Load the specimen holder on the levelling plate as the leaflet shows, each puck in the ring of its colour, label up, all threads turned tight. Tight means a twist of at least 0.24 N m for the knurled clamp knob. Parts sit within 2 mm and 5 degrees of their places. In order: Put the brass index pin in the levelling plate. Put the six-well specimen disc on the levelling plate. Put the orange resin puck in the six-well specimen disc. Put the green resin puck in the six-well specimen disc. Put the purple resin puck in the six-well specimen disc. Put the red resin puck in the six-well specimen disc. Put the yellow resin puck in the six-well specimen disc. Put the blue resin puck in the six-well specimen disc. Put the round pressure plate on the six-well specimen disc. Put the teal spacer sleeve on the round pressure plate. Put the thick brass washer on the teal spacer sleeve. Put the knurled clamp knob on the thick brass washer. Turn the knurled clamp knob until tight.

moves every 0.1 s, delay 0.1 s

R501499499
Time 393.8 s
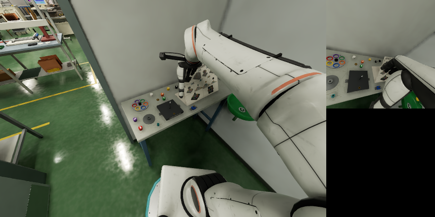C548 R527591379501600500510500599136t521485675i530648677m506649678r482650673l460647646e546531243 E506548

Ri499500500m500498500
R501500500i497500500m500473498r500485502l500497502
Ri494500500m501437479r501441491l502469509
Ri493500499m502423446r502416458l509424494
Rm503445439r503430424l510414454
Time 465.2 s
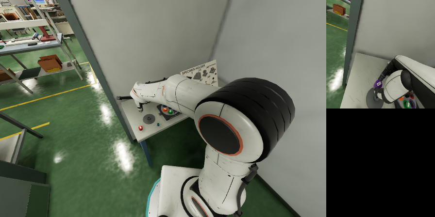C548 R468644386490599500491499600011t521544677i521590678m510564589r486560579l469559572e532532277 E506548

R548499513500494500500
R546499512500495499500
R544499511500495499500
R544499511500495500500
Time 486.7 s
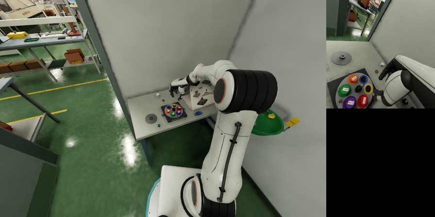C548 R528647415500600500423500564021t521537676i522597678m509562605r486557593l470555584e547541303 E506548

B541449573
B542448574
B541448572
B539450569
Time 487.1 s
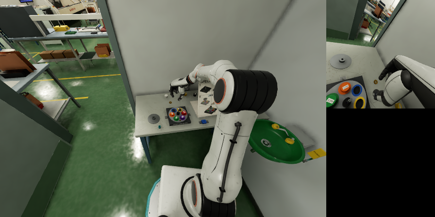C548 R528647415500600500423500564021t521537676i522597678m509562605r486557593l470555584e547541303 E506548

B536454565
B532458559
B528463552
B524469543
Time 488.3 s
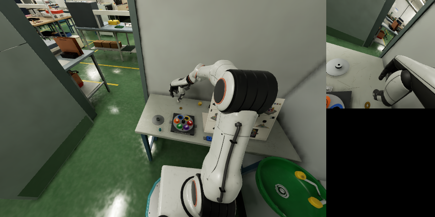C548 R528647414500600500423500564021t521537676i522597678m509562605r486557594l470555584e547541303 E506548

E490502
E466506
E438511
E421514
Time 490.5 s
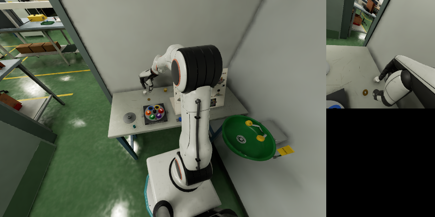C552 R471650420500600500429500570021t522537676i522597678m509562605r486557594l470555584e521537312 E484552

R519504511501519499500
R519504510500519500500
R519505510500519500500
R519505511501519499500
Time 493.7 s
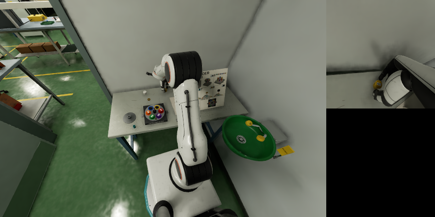C552 R508671443500600500549500587021t522537676i522597678m509562605r486557593l470555584e516548328 E484552

hold
Rt500503501i500495500
hold
Rt500504500i500495500
Rt500506500i500495500
Ri500495500
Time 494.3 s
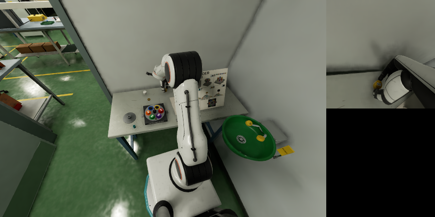C552 R508671443500600500549500587016t522539677i522592678m509562605r486557593l470555584e516548328 E484552

Rt500504500i500494500
Rt500502499i500497499
Rt500506498i500493498m500500497r500500497l500501498
Rt500510497i501490497m500499495r500500496l501500496
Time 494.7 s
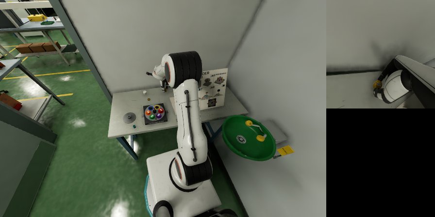C552 R508671443500600500549500587012t522542677i522589678m509562605r486557593l470556584e516548328 E484552

Ri501491497m500500495r500500496l501501496
Rt501511497i502490497m500500495r500500496l501501496
Rm500500495r500500496l501501496
Rm500500496r500501496
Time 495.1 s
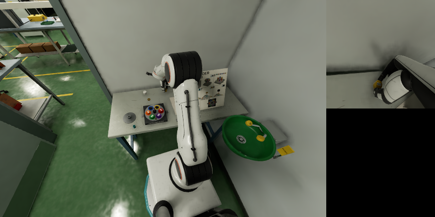C552 R508671443500600500549500587011t521543676i522588678m509562599r486557588l470557579e516548328 E484552

Rm500500496r500501496l500501497
Rm500500496r500501496l500501497
R498496496500501500500
R494491490500503500500m500500496r499501497l500501497
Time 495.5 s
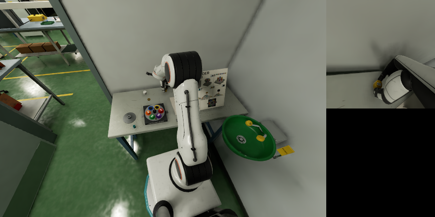C552 R508671443500600500549500587011t522543676i522589678m509562594r486558583l470558575e516548328 E484552

R486487481500506500500
R477488469500509500500m500501497r499502498l500501498
R472491460500512500500
R472492455499513499500
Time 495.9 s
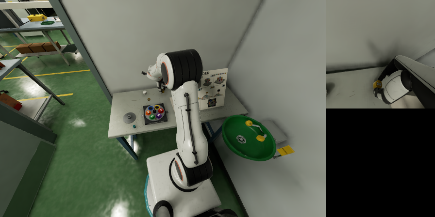C552 R500666433500600501558500581011t522543676i522589678m509563590r486559580l469559573e514545323 E484552

R476492452499513500500m500501499r500502499
R482492449499514500500
R489493447498514500500
R495493447498513500500
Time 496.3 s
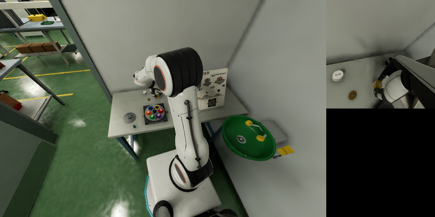C552 R491663412500600502574499567012t522543676i522589678m509564589r486561580l469559572e510539312 E484552

R500494452498512500500
R501496458498511500500
R501499468498508500500
R501503479498505500500
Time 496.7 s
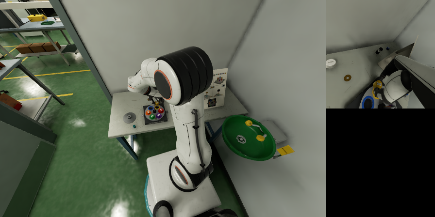C552 R490661393500600502584499554012t522543676i522589678m509564589r486561580l469559572e511535302 E484552

R502504489
hold
hold
hold
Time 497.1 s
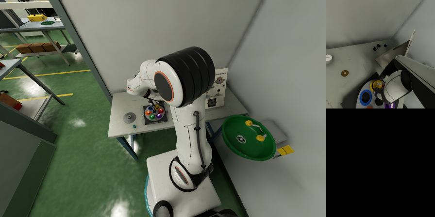C552 R490662389500600501586499551012t522543676i522589678m509564589r486561580l469559572e511534300 E484552

R501499499499500500500
hold
hold
hold
R501502500
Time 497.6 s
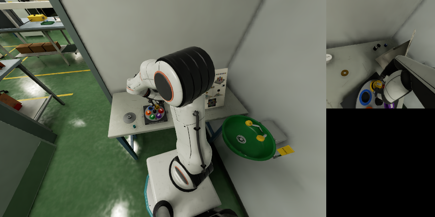C552 R490662389500600500586500551012t522543676i522589678m509564589r486561580l469559572e511534300 E484552

R501504500
R501505500
R501504499
R501503499
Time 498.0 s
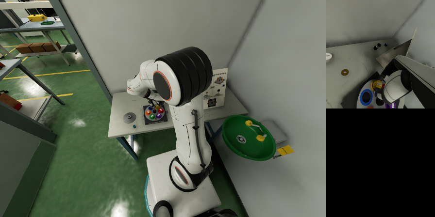C552 R490664389500600500586500551012t522543676i522589678m509564589r486561580l469559572e511535301 E484552

R501503500
hold
R501501499
hold
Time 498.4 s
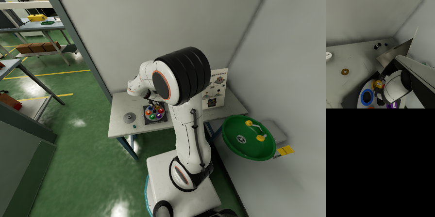C552 R490665389500600500586500551012t522543676i522589678m509564589r486561580l469559572e510535302 E484552

hold
R501500499
R501502499
R501502499
R501501499
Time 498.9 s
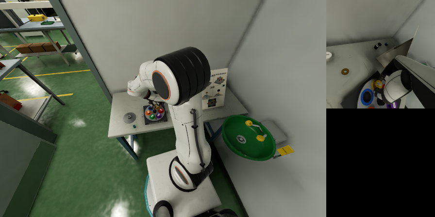C552 R490666389500600500586500551012t522543676i522589678m509564589r486561580l469559572e510535302 E484552

hold
hold
Rt500505499i500495499
Rt500501500i500500501
Rt500499500i500501500
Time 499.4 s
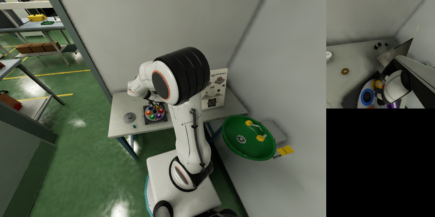C552 R490666389500600500586500551012t522543676i522589678m509564589r486561580l469559572e510535303 E484552

Rt500499500i500502500
Rt500498500i500503500
Rt500497500i500504500
Rt500495500i500508500m500499506r500497504l501498504
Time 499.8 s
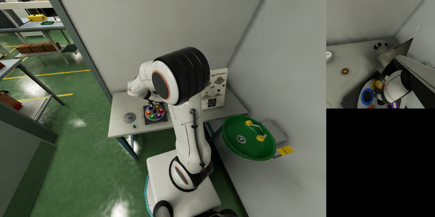C552 R490666389500600500586500551016t522540677i522590678m509564589r486561580l469559572e510535303 E484552

Ri499509500r500496505l500498505
Ri499509500m500498511r500498509l501498508
Ri499506500m500499510r500499505l501498506
Ri499501500m500500503r500500503l500500504
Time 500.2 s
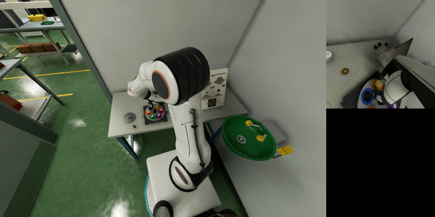C552 R490666389500600500586500551023t521536677i522600678m509562598r486558587l469557579e510535303 E484552

Ri500497500m500500503r500500503l500500502
R502495501m499500503r500500503l500500503
R502488505i500497500m499500503r500500503
R504486516498500499500m500501503r500500503l501500502
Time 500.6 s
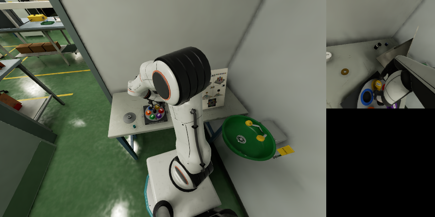C552 R490665389500600500586500551023t521536677i522598678m509561603r486557591l469556583e510535302 E484552

R508491533494499498500l501500501
R512498545492499497500
R514502550492499496500
R518503548493498496500
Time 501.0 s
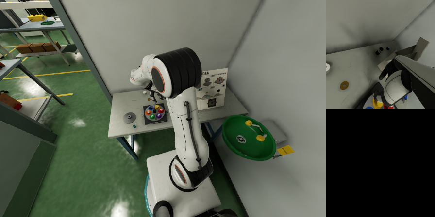C552 R494662404504599490586502552023t521536677i521598678m509562605r486557593l470556584e509539311 E484552

R526502545494497497500
R534500538494497497500
R540498533495497497500
R543497528496497497500
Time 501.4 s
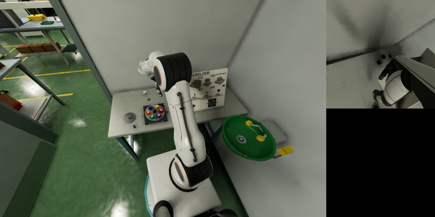C552 R509662424510597477583504555023t521536677i521598678m509562605r486557593l470556584e510550329 E484552

R546495524496497497500
R548495520496498497500
R549495517497497497500
R549495517498497497500
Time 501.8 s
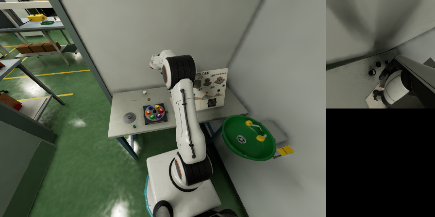C552 R527661432514595471582505557023t521536677i521598678m509562605r486557593l470556584e514554334 E484552

R549495517498497497500
R548496517499497498500
R548497517500497498500
R548499517503497499500
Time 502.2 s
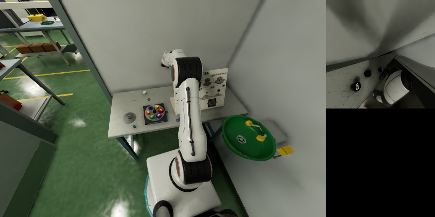C552 R549659439518593468579506561023t521536677i521597678m509562605r486557593l470556584e522558339 E484552

R547501518505497500500
R541502517506498500500
R533504514506498500500
R524507510505498500500
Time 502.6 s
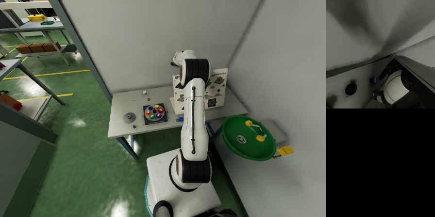C552 R568660447519594473577503564023t521536677i521598678m509562605r486557593l470556584e530561342 E484552

R514508505504499500500
R504506502
R500502500
hold
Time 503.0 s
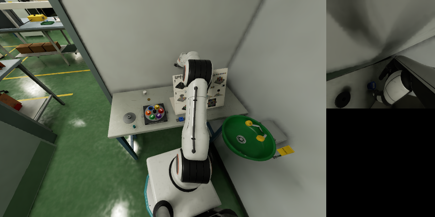C552 R574664450519595477576501565023t521536677i521598678m509562605r486557593l470556584e534562343 E484552

hold
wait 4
R499499498
hold
hold
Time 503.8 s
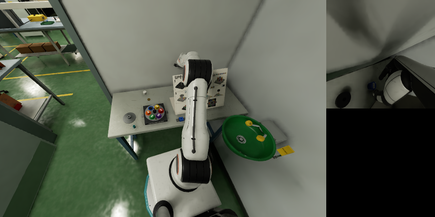C552 R574664450519596477576500565023t521536677i521598678m509562605r486557593l470556584e533562343 E484552

hold
R499504499
R498510498
R498513497
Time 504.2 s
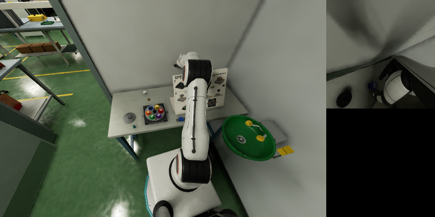C552 R573665450519596477576500565023t521536677i521598678m509562605r486557593l470556584e533562343 E484552

R499512498
R499509499
R500507499
R500503499
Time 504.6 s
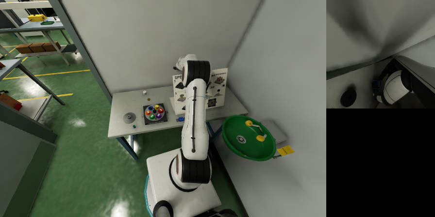C552 R573670450519596477576500565023t521536677i521598678m509562605r486557593l470556584e533564345 E484552

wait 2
Rt500502500i500498500
Rt500505500i500495500
hold
Rt500504500i500495500
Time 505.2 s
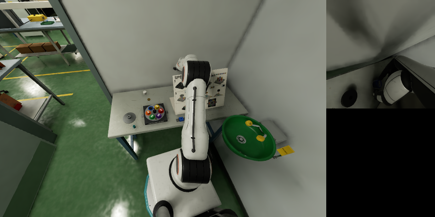C552 R573671450519596477576500565020t522538677i522596678m509562605r486557593l470556584e533564345 E484552

Rt500504500i500495500
Rt500504500i500495500
Rt499504500i500495500
Rt500502499i500497499
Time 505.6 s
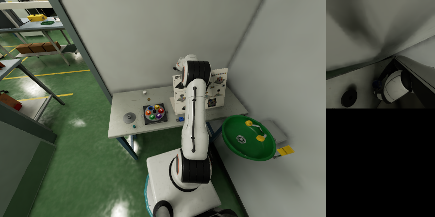C552 R573671450519596477576500565013t522542677i522591678m509562605r486557593l470556584e533564345 E484552

Rt501505498i501494498m500500497r500500497l500500498
Rt501509497i501490497m500499495r500500496l501500496
Ri501491498r500500496
Rt500510498m500500495r500500496l501501496
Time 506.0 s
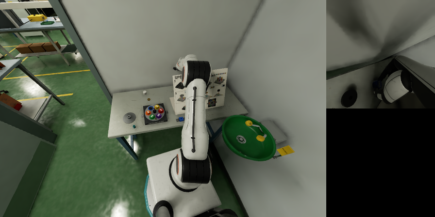C552 R573671450519596477576500565012t522543676i522589678m509562603r486557591l470556582e533564345 E484552

Rm500500495r500500496l501501496
Rr500501496
Rt501509498m500500496r500501496l500501497
R500498499m500500496r499501496l500501497
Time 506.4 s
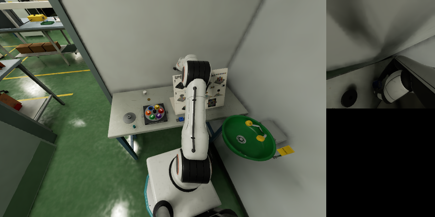C552 R573671450519596477576500565011t521543676i522589678m510562597r486557586l470557578e533564345 E484552

R499490499
R496480498m500500496r499501497l500501497
R483475495
R467478491m500501497r500502498l500501498
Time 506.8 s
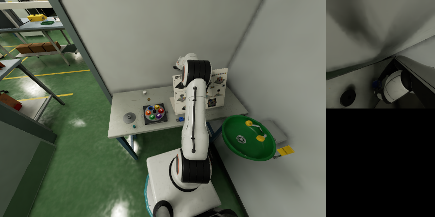C552 R572667449519596478576500565011t522543676i522589678m510562592r486558582l469558574e533562343 E484552

R455485489
R450492489
R449498488m499501499r500502499
R449499488
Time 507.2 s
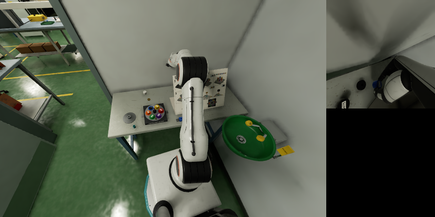C552 R555660446519596478576500565011t522543676i522589678m510563590r486560580l469559573e526557339 E484552

R449500487
R449499487
R450499486
R451499483
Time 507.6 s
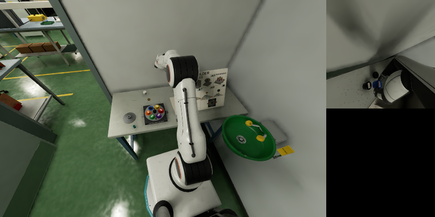C552 R532660441520596478576499565012t522543676i522589678m509564589r486561579l469559572e516555336 E484552

R453499477
R458499472
R462499465
R465499461
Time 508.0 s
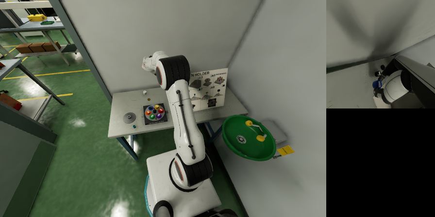C552 R511660432520596478576499565012t522543676i522589678m509564589r486561579l469559572e509553332 E484552

R469499459
R470500457
R471500456
R472499457
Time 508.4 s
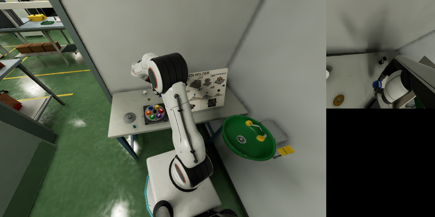C552 R496660414519596479576499565012t522543676i522589678m509564589r486561579l469559572e504547322 E484552

R472499457
R473500459
R477501465
R482501471
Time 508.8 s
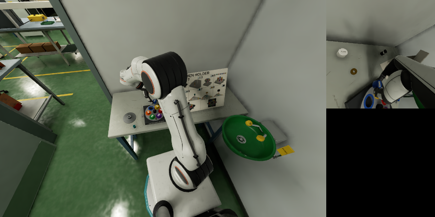C552 R484660396519596479576499565012t522543676i522589678m509564589r486561579l469559572e501543313 E484552

R488503480
R494505489
R499504496
hold
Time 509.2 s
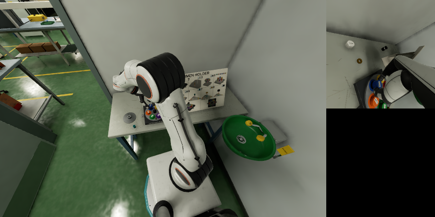C552 R477662387519596479576499565012t522543676i522589678m509564589r486561579l469559572e499542310 E484552

R501499499
hold
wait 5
R502499500
hold
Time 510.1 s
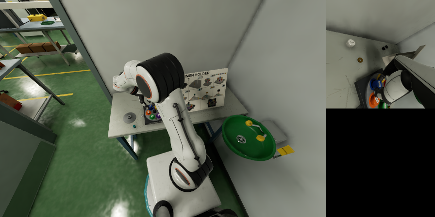C552 R477662387519596478576500565012t522543676i522589678m509564589r486561579l469559572e499542310 E484552

hold
hold
R503501500
R504503501
R503504501
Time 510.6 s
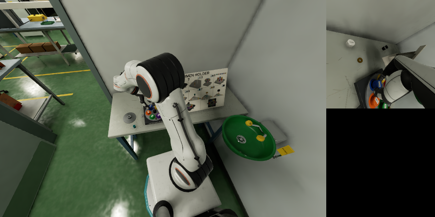C552 R478663387519596478576500565012t522543676i522589678m509564589r486561579l469559572e499542310 E484552

R501504501
R501503500
R501503499
hold
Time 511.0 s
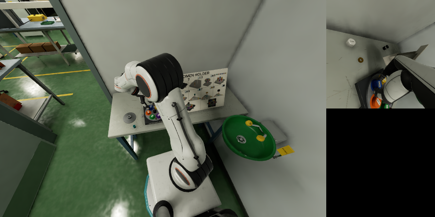C552 R478665387519596478576500565012t521543676i522589678m509564589r486561579l469559572e499543311 E484552

hold
hold
R501500499
hold
R501501499
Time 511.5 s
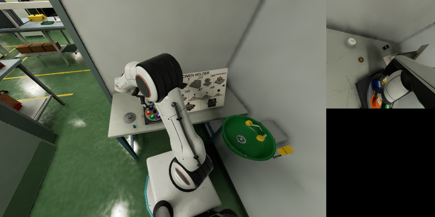C552 R478665387519596478576500565012t522543676i522589678m509564589r486561579l469559572e498543311 E484552

hold
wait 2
Rt501504499i501495499
Rt499500500i500499500
Rt500499500i500501500
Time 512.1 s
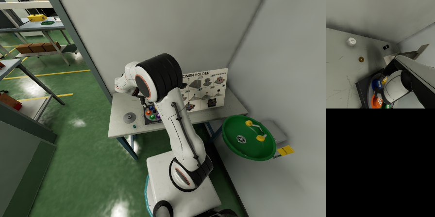C552 R478666387519596478576500565012t522543676i522589678m509564589r486561579l469559572e498543311 E484552

Rt500498500i500502500
Rt500498500i499502500
Rt500497500i499503500
Rt500494500i500507500m500499506r500497504l501498504
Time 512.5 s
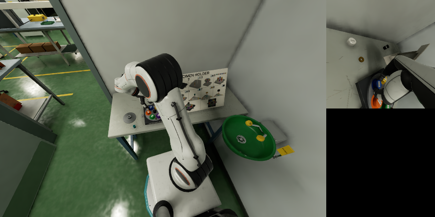C552 R478666387519596478576500565017t521540676i521592679m509564589r486561579l469559572e498543311 E484552

Rt500495500r500496505l500498504
Rm500498511r500497510l501497508
R501499499i500503500m500500506
Rm500501506r500499505l501500504
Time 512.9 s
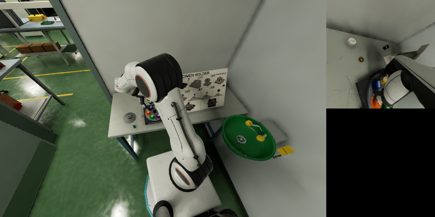C552 R478666387519596478576500565023t521535676i522598678m509562598r486557587l469556579e498543311 E484552

Rm500500503r500500503l500500502
Ri499501499m500500503r500500503l500500503
Ri499500499m500500503
R500495499500499500500m500500503r500500502
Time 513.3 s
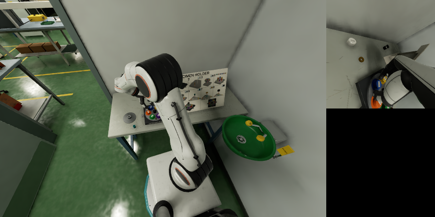C552 R478666387519596478576500565024t521535676i521599678m509562602r486557592l469556583e498543311 E484552

R498487498500498500500i500499500l501500501
R493483495501494501500m500500502
R485487491503488503500
R480493488503485503500
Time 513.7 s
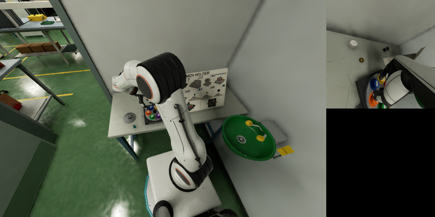C552 R475661386519596480571500570024t521535676i521599678m509562605r486557594l470556584e500541308 E484552

R479498487503484504500
R478500488503483504500
R478500487503482505500
R478500487502483505500
